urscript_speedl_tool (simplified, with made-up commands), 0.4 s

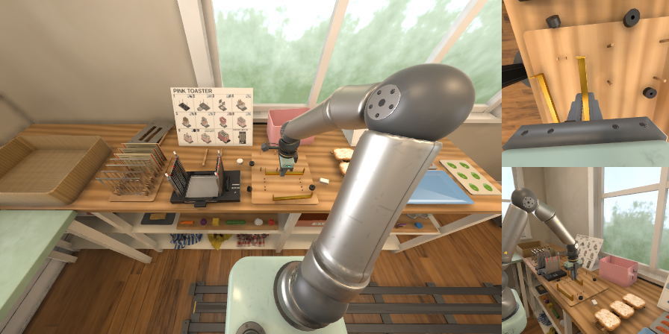R 139 585 457, 0 100 0, 0 0 100, 11. Base. Camera 1481, 0 77 64, 100 0 0

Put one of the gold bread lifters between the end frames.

speedl(in_tool([0.001, -0.002, -0.253, 0.00, 0.00, 0.00]), a=5)
rq_move(255)
set_base([0.000, 0.000, 0.000])
